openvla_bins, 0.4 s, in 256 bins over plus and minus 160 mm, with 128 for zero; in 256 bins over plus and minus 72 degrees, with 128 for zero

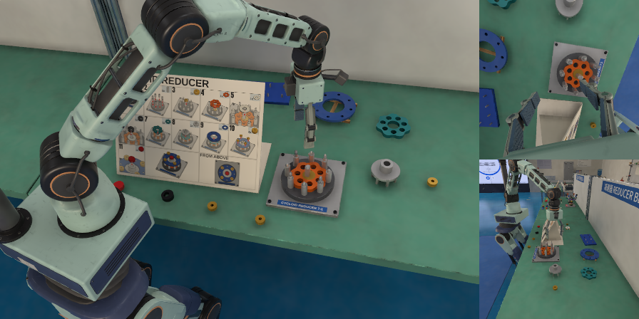R 167 -81 1243, 6 68 73, 15 72 -68, 97. Base. Camera 1024, -8 -67 -74

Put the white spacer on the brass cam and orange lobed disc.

103 69 178 127 125 127 154 128 128 128
